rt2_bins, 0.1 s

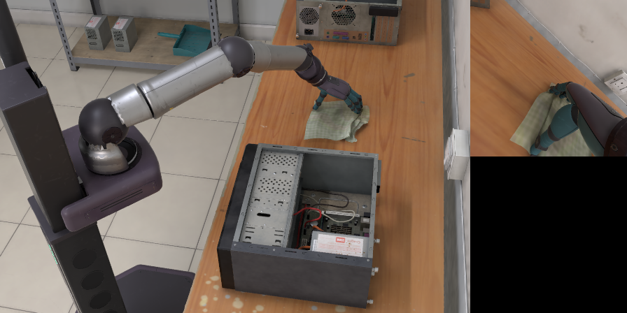R 797 38 11, 4 2 -100, 81 -58 3, 96, tips 15 -19 120, 21 110 122, 4 114 123, -13 111 119, -27 103 103. Camera -205 -1105 1252, 35 63 -69, 84 -53 -7

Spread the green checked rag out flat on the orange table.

0 130 127 127 128 128 128 0 128 128 128 128 128 128 129 128 128 128 128 128 128 128 128
